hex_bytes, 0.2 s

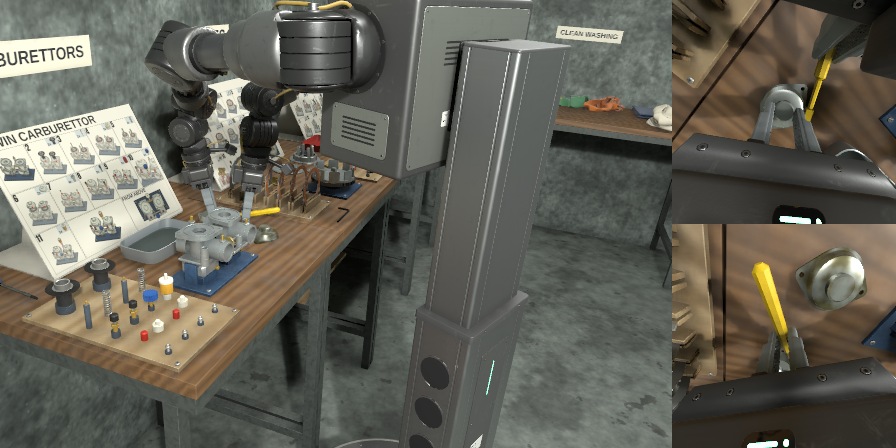R -193 541 1294, -14 99 -3, 17 -1 -99, 13. L -283 541 1313, 22 97 4, 16 1 -99, 27. Base. Camera 1428, 3 40 92, 100 -6 0

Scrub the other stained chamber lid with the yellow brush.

8468007E6800800800FFF800800800800800800FFF800800800
